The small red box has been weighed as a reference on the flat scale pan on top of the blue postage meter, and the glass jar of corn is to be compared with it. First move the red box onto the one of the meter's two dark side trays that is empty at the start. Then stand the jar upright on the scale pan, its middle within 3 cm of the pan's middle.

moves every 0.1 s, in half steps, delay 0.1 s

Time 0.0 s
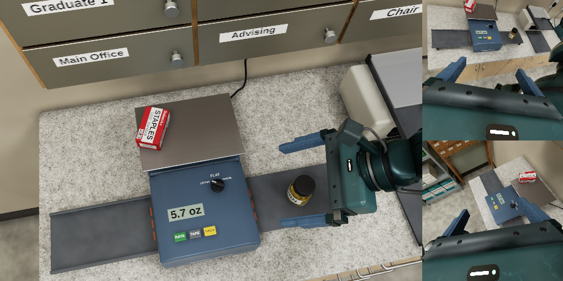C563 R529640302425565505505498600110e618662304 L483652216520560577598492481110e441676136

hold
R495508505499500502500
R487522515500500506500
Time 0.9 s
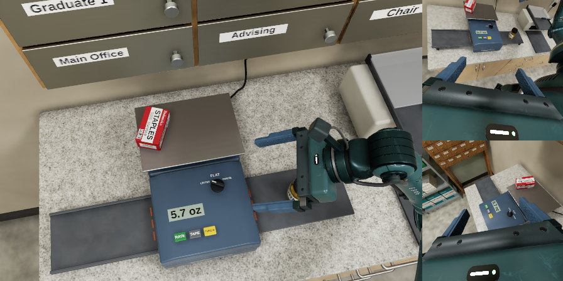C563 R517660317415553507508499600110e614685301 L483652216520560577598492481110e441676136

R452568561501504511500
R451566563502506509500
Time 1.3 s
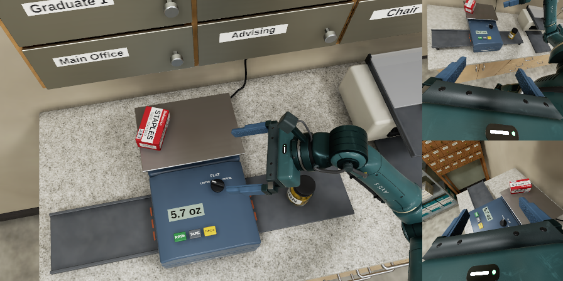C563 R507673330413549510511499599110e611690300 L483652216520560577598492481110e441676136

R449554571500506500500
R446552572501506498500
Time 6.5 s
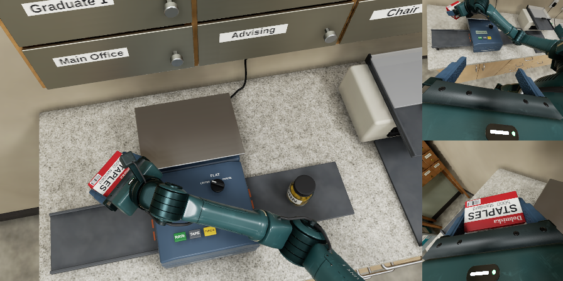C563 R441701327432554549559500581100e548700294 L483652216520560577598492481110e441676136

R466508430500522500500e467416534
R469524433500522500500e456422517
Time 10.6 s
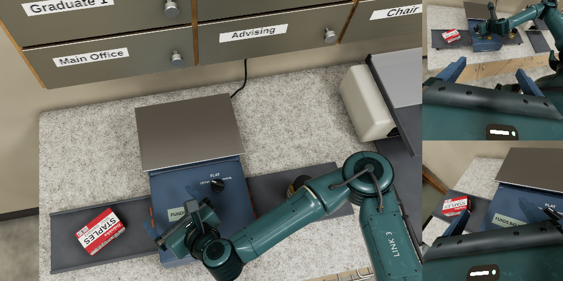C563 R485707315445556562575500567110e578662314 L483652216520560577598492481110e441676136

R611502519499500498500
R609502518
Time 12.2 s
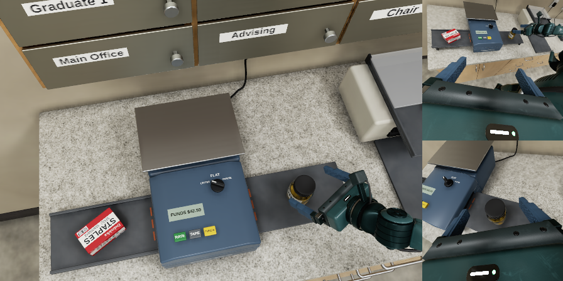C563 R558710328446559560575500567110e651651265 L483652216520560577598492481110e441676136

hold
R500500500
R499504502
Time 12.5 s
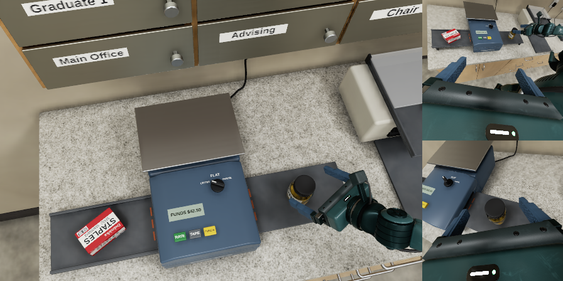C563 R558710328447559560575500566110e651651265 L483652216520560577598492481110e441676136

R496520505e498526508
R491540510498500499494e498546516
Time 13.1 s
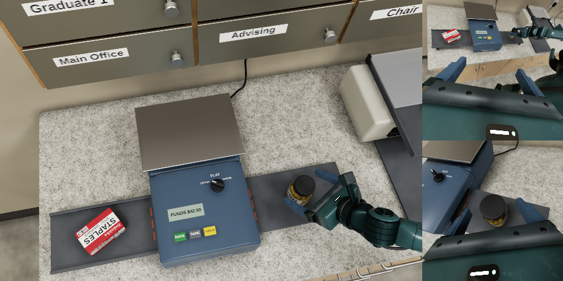C563 R555723332447560560575500566097e649666270 L483652216520560577598492481110e441676136

R492538508e492536506
R494528507e493530504
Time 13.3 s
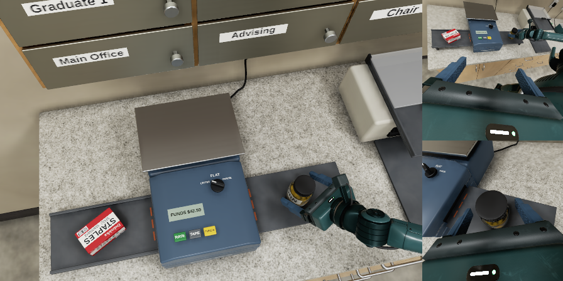C563 R554728333446560560574500567093e648670271 L483652216520560577598492481110e441676136

R497516503e495516503
Re498506501
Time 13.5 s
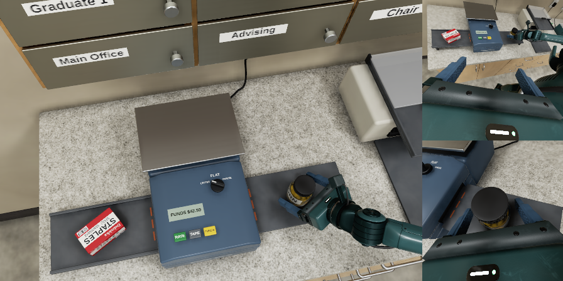C563 R554729333446560560574500567093e648672271 L483653216520560577598492481110e441676136

hold
R502500501500500500460
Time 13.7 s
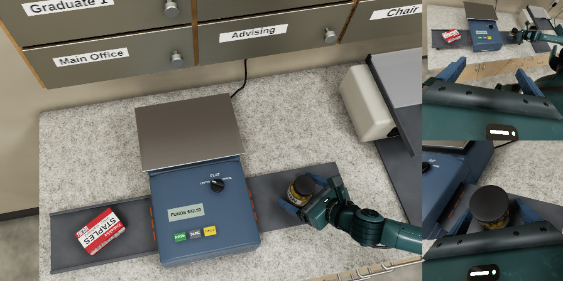C563 R554730333446560560574500567093e648672271 L483653216520560577598492481110e441676136

R502500501501500498460
R500500500501500498460
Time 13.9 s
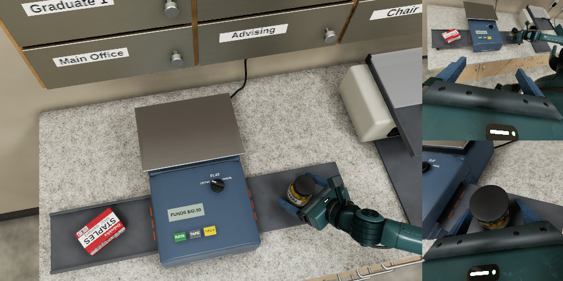C563 R554730333446560560574500567084e648672271 L483652216520560577598492481110e441676137

R498498499500500500460
R500500500499500502460
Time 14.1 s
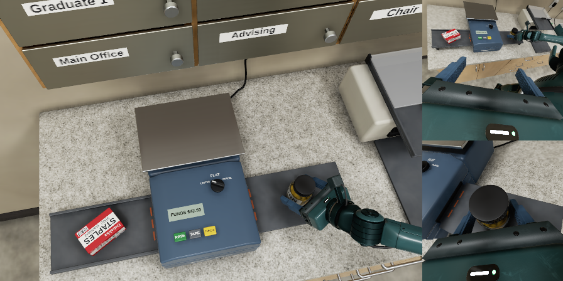C563 R554730333447560560574499567061e648672271 L483652216520560577598492481110e441676137

R500500500500500500460
R500500500500500500490
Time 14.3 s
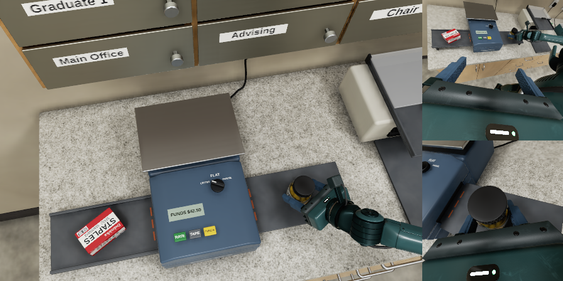C563 R554730333446560560574500567059e648672271 L483652216520560577598492481110e441676137

R500500500500500500490
R500500500500500500490
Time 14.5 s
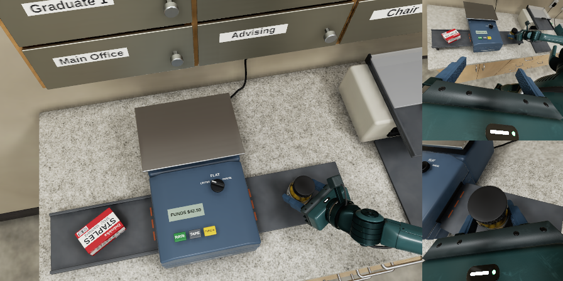C563 R554730333447560560574499567059e648672271 L483652216520560577598492481110e441676137

hold
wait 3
R501480498
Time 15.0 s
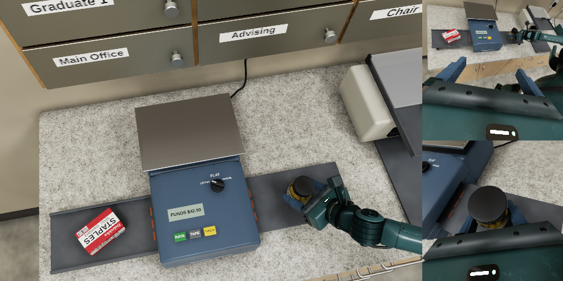C563 R554730333447560560574499567059e648672271 L483652216520560577598492481110e441676137

R502458499
R502434499500502500500
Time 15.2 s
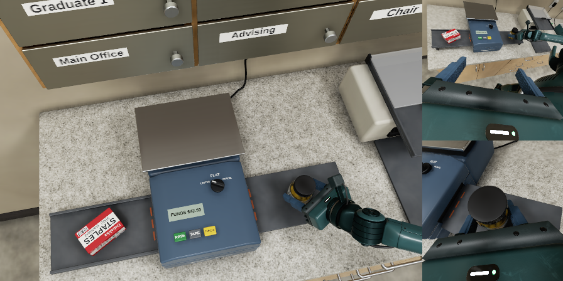C563 R554724333447560559574500567059e648669270 L483652216520560577598492481110e441676137

R498420499
R486408504
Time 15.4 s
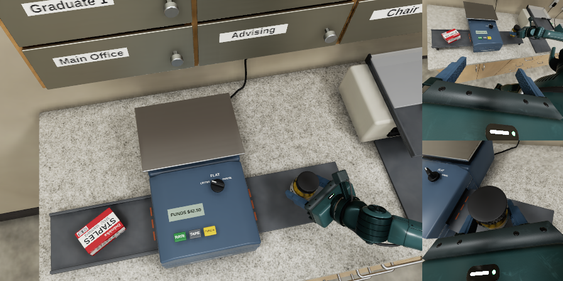C563 R554718333447560560575500566059e649664270 L483652216520560577598492481110e441676137

R469406514
R445422526
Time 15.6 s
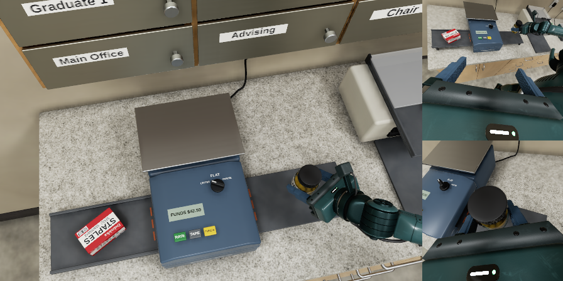C563 R550705335447560560575500567059e648661272 L483652216520560577598492481110e441676137

R425446539500502500500
R414470548
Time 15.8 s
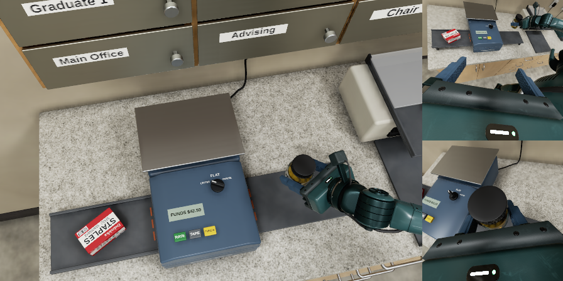C563 R542701339448561560575500566059e643660281 L483652216520560577598492481110e441676137

R409486551501502502500
R405494550
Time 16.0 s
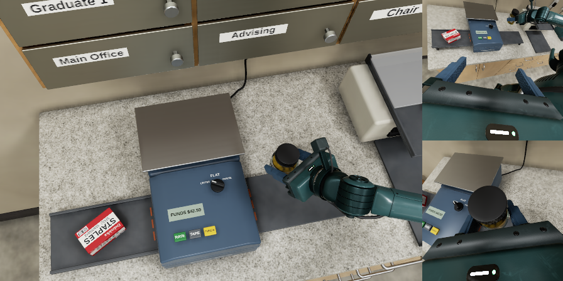C563 R532700345447560560575500566059e635660290 L483652216520560577598492481110e441676137

R407498551502502501500
R407500551
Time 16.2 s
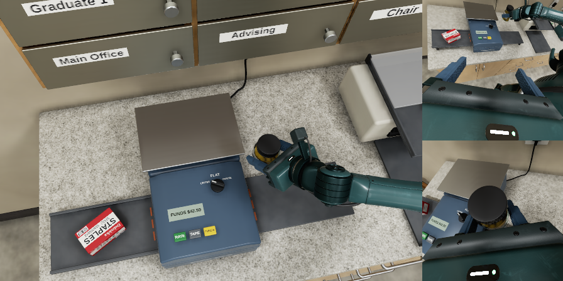C563 R522700350448560560576500565059e626659299 L483652216520560577598492481110e441676137

R407500551502502501500
R407498551502502501500
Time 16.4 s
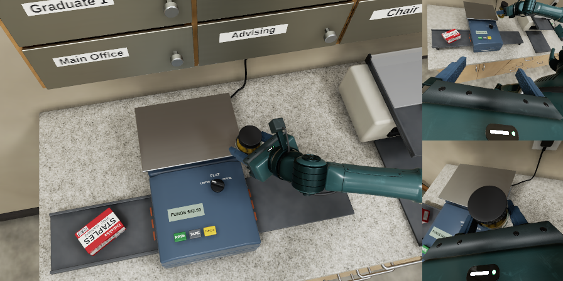C563 R512700355448560561576500565059e616659305 L483652216520560577598492481110e441676137

R409498551e403492543
R409500551500502500500e399488534 Le501498498
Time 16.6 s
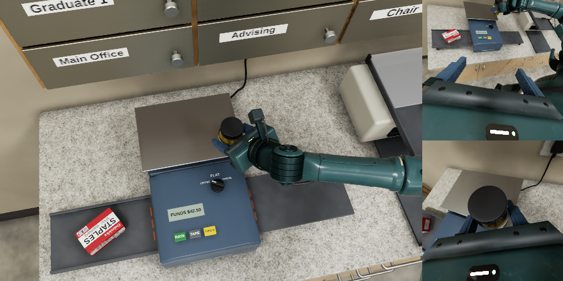C563 R502700361449560561577500564059e605658310 L483652216520560577598492481110e441676136

R409502549
R417504545502502501500
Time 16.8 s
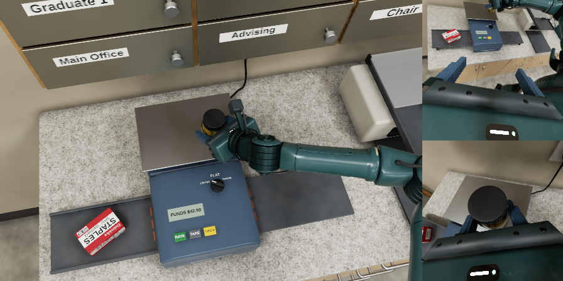C563 R494700364449561561577500564059e595657313 L483653216520560577598492481110e441676136

R428510540
R450520530502502501500
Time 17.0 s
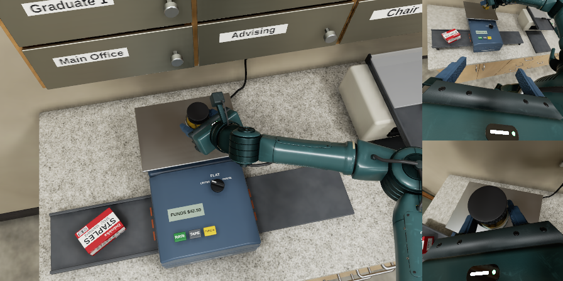C563 R486701369449561561577500563059e585657314 L483652216520560577598492481110e441676136

R472526519
R491518510
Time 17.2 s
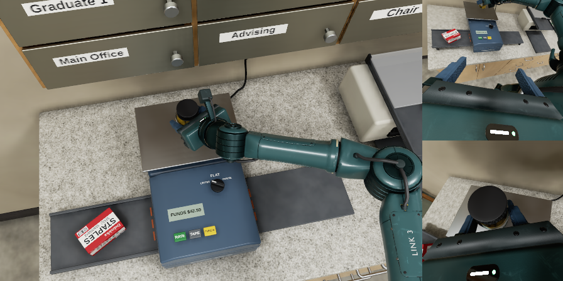C563 R482704371450560562578500563059e581658314 L483652216520560577598492481110e441676136

hold
hold
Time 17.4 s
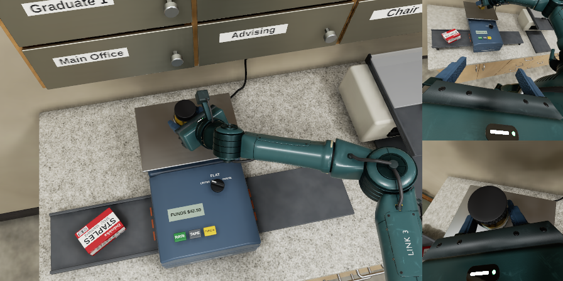C563 R482705371450560562578500563059e580659314 L483652216520560577598492481110e441676136

hold
hold
R501510498
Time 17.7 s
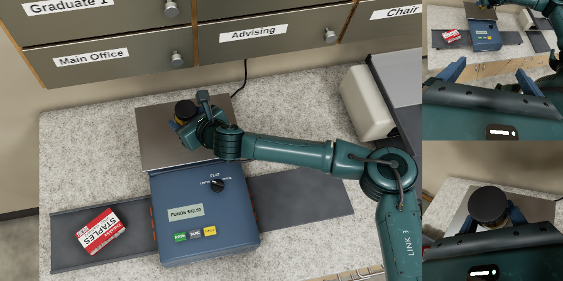C563 R482705371450560562578500563059e580659314 L483652216520560577598492481110e441676136

R501522496502500499500
R502526494
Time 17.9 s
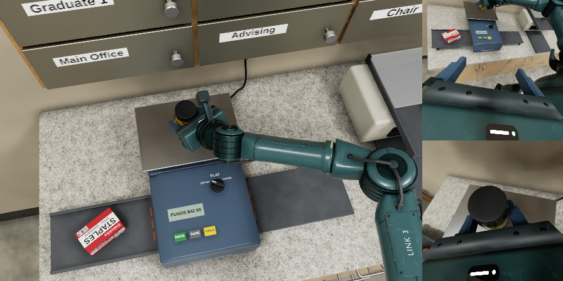C563 R482707371450560562578499563059e580660314 L483652216520560577598492481110e441676136

R501520496
R501514498
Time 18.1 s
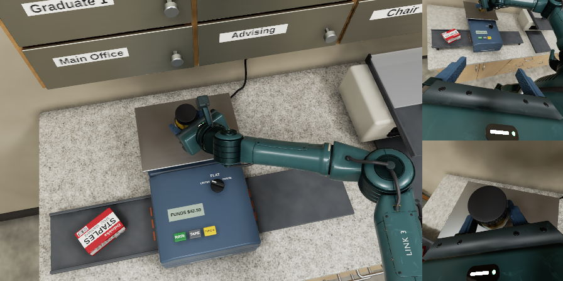C563 R483710370450560563578499563059e580660314 L483653216520560577598492481110e441676136

R500510500
hold
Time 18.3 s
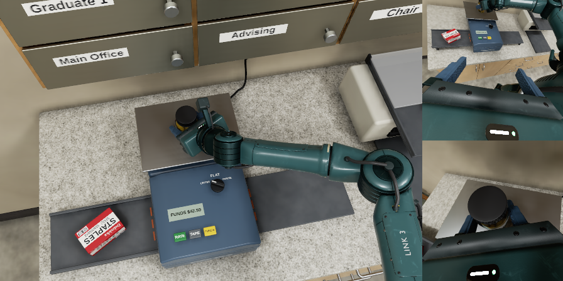C563 R482711370450560563578499563059e580661314 L483652216520560577598492481110e441676136

hold
R500504500500500500526
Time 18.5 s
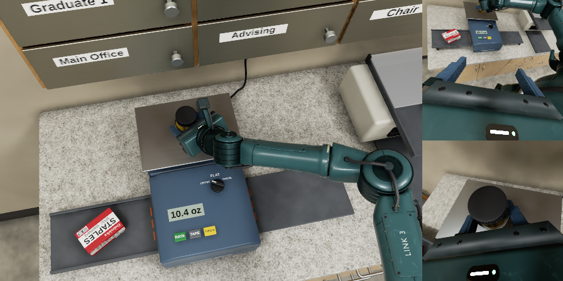C563 R482711370450560563578499563059e580661314 L483652216520560577598492481110e441676136

hold
hold
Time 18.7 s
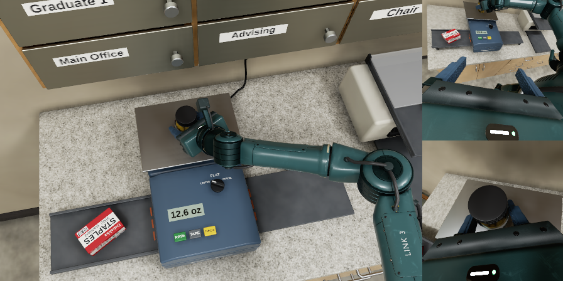C563 R482711370450560563578499563075e580661314 L483653216520560577598492481110e441676136

hold
hold
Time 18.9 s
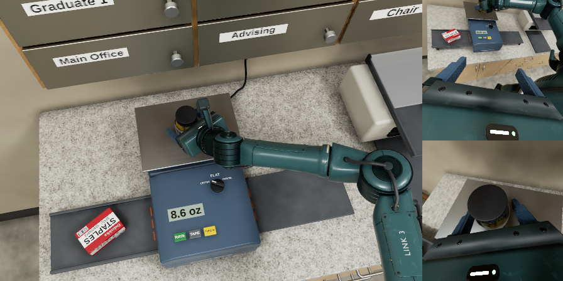C563 R482711370450560563578499563085e580661314 L483652216520560577598492481110e441676136

hold
R506494493500500500508
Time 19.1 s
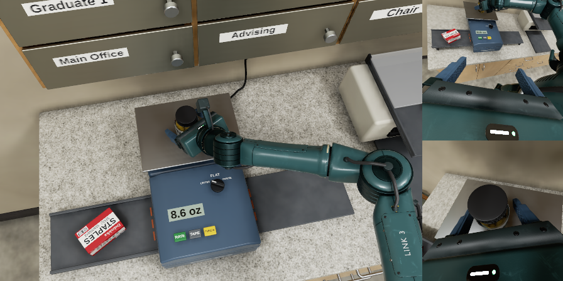C563 R482711370450560563578499563085e580661314 L483652216520560577598492481110e441676136

R513484483e518484501
R523472471500500500511e534482499
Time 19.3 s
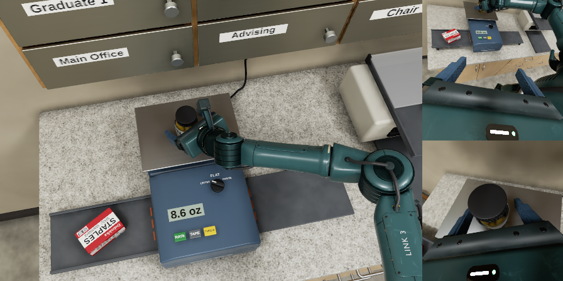C563 R484710369450560563578499563093e582660314 L483653216520560577598492481110e441676136

R532462461
R540454453498500499507
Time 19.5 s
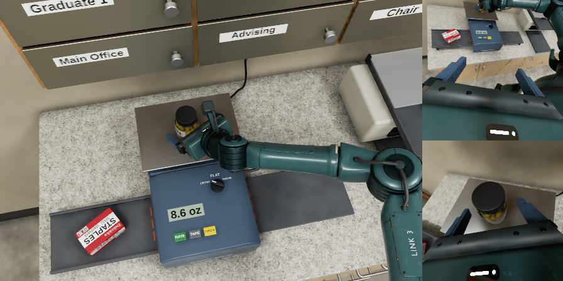C563 R488705364450560563578499563107e586658314 L483652216520560577598492481110e441676136

R544444446
R546442440500500500500
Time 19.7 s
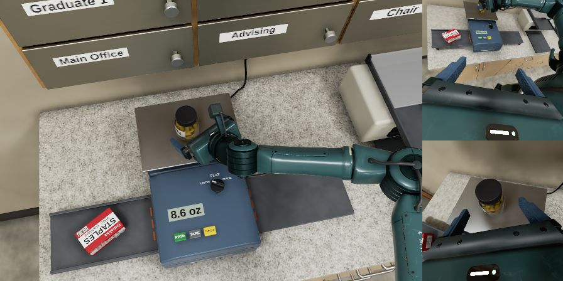C563 R493699357450560562578499563109e593657313 L483652216520560577598492481110e441676136

R545444442
R539452451
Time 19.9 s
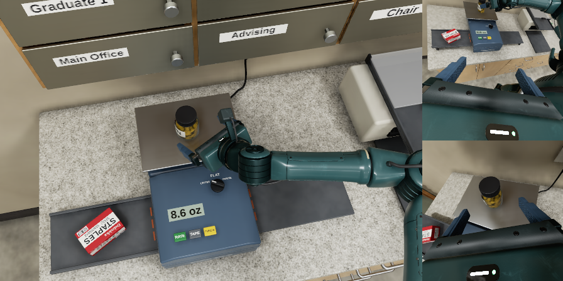C563 R497695353450560563578499563109e599656312 L483652216520560577598492481110e441676136

R532462461
R520474474
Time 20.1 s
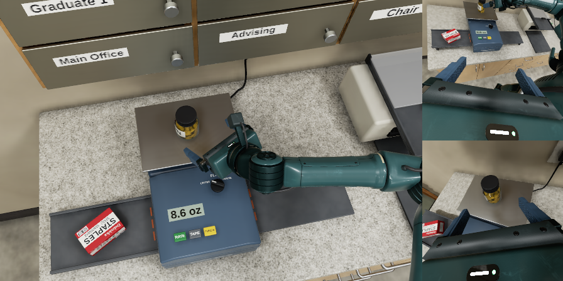C563 R501690348450560563578499563109e603656311 L483652216520560577598492481110e441676136

R508490488
R501498498
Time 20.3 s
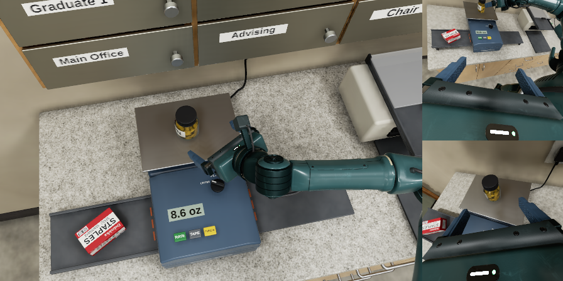C563 R501689347450560563578499563109e604656310 L483652216520560577598492481110e441676136

hold
hold
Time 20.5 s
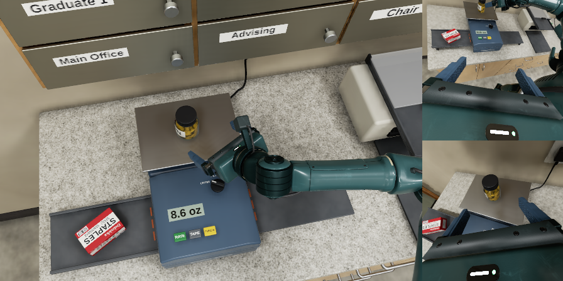C563 R501689347450560563578499563109e604656310 L483652216520560577598492481110e441676136

hold
R500500500
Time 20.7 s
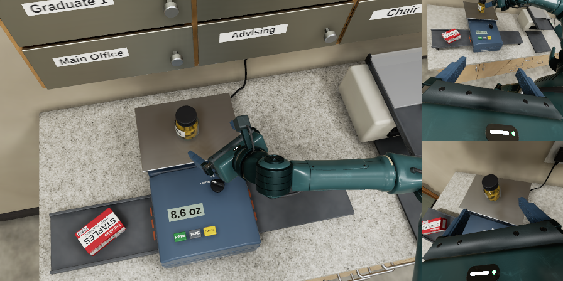C563 R501689347450560563578499563109e604656310 L483652216520560577598492481110e441676136

hold
hold
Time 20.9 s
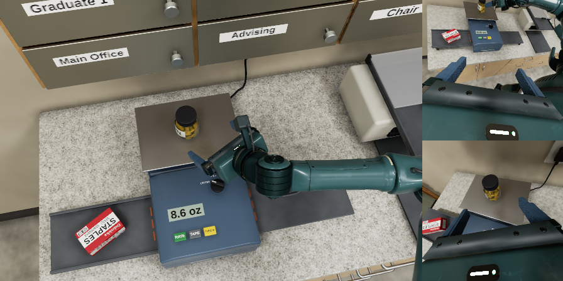C563 R501689347450560562578499563109e604656310 L483652216520560577598492481110e441676136

hold
hold
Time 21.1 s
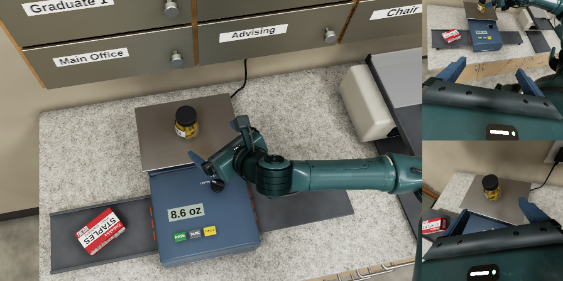C563 R501689347450560562578499563109e604656310 L483652216520560577598492481110e441676136

hold
hold
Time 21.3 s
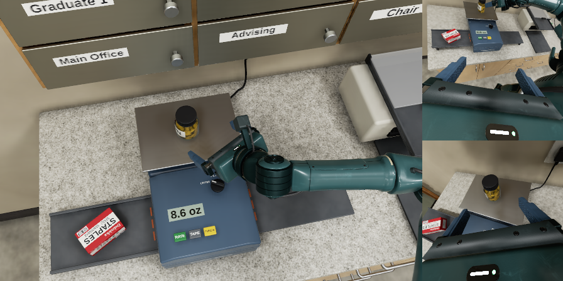C563 R501689347450560562578499563109e604656310 L483652216520560577598492481110e441676136

done
